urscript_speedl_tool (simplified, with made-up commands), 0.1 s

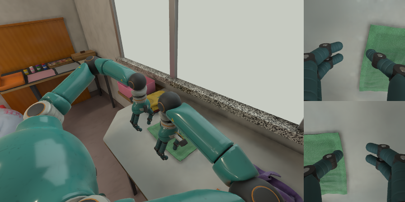R 31 508 390, -1 100 1, -81 0 -59, 39, tips 0 -29 146, 12 28 147, -12 28 147. L -79 508 550, 0 100 0, 80 0 60, 40, tips 0 29 146, 12 -28 147, -12 -27 147. Base. Camera 598, -4 56 83, 100 8 0

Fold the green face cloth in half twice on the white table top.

right: speedl(in_tool([0.000, 0.000, 0.000, 0.00, 0.00, 0.00]), a=5)
right: rq_move(175)
right: set_thumb([0.000, 0.000, 0.000])
right: set_index([0.000, 0.000, 0.000])
right: set_middle([0.000, 0.000, 0.000])
left: speedl(in_tool([0.000, 0.000, 0.000, 0.00, 0.00, 0.00]), a=5)
left: rq_move(175)
left: set_thumb([0.000, 0.000, 0.000])
left: set_index([0.000, 0.000, 0.000])
left: set_middle([0.000, 0.000, 0.000])
set_base([0.120, 0.000, 0.00])
